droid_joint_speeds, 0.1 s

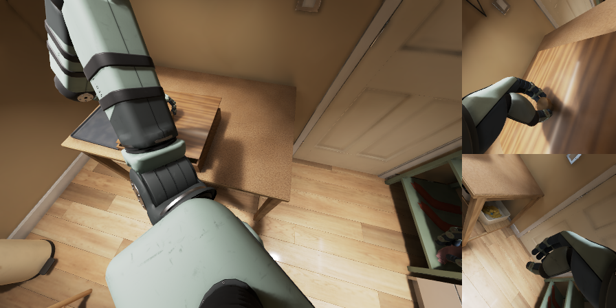R joints 134 74 68 117 64 -18 -83, 439 -271 175, 0 1 -100, 72 70 1, 15, tips 13 26 104, 18 53 105, 3 53 105, -11 53 102. L joints 159 32 -102 123 -73 -13 -64, 206 531 130, 9 0 -100, -99 -13 -9, 22, tips 12 -23 104, 20 -57 106, 5 -58 105, -8 -36 47. Torso joints 629. Base. Head 48 60. Camera 97 51 566, 33 38 -86, 75 -67 0

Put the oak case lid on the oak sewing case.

[0.00, 0.00, 0.00, 0.00, 0.00, 0.00, 0.00, 0.81, 0.000, 0.000, 0.000, 0.000, 0.000, 0.000, 0.000, 0.000, 0.000, 0.000, 0.000, 0.000, 0.01, 0.06, -0.02, 0.01, 0.00, 0.02, -0.07, 0.91, 0.000, 0.000, 0.000, 0.000, 0.000, 0.000, 0.000, 0.000, 0.000, 0.000, 0.000, 0.000, 0.000, 0.000, 0.000, 0.00, 0.00, 0.00]
